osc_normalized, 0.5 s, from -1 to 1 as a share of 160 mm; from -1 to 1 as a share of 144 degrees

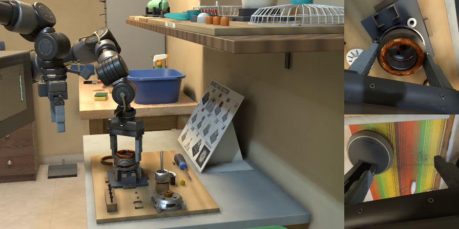R 412 -271 255, 0 0 -100, 50 -87 0, 110. L 544 -51 95, 0 0 -100, -95 32 0, 79. Base. Camera 915 -1448 558, -15 96 -22, 99 15 -1

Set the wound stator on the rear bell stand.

[0.000, 0.000, 0.000, 0.000, 0.000, 0.000, -1.00, 0.002, -0.003, -0.063, 0.000, 0.000, 0.000, -0.19, 0.000, 0.000, 0.000]
